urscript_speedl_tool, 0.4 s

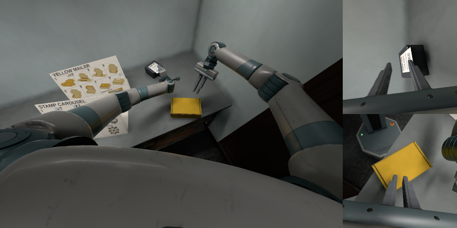R 162 643 490, -28 90 -32, -74 0 68, 14. L -91 700 745, -29 30 91, 24 94 -23, 44. Base. Camera 827, 0 90 44, 100 0 0

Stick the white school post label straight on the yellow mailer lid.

speedl(in_tool([-0.008, 0.001, 0.023, 0.00, 0.00, 0.00]), a=5) # right
rq_move(226) # right
speedl(in_tool([-0.004, 0.021, 0.007, 0.00, 0.00, 0.00]), a=5) # left
rq_move(167) # left
set_base([0.000, 0.000, 0.000])
